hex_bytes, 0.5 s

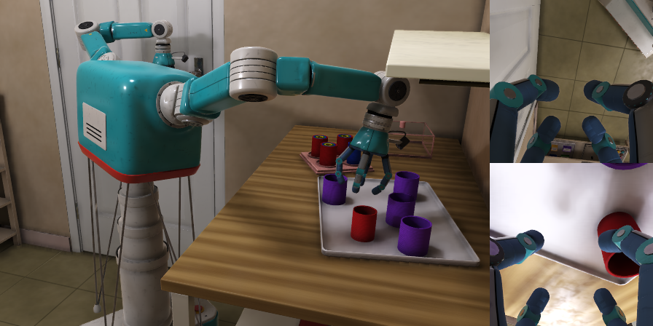R 254 374 935, -22 97 -10, -37 -17 -91, 61, tips 0 -37 123, 37 0 123, 0 37 123, -37 0 123. L -318 312 1834, -1 100 0, 59 0 -81, 31, tips 0 23 123, 22 0 123, 0 -22 123, -22 0 123. Base. Camera 474, 0 33 94, 100 -1 0

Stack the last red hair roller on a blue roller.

932A9289273677B675853800800800800800800800800800800800800800800800800800800BF3800800800800800800800800800800800800800800800
